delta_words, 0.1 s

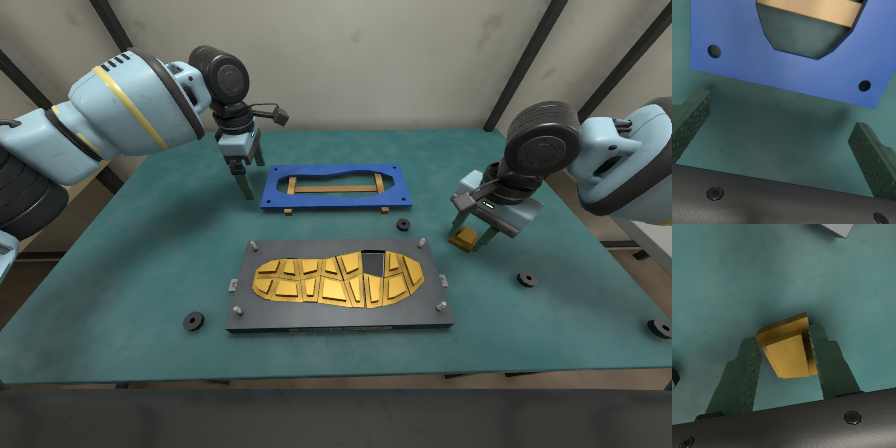R 258 362 254, 1 100 -1, -64 2 77, 39. L -190 343 414, 0 100 -1, 2 -1 -100, 110. Base. Head 0 52. Camera 390, 0 78 62, 100 0 0

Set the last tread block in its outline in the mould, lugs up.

R down 3 L right 0 B500500500
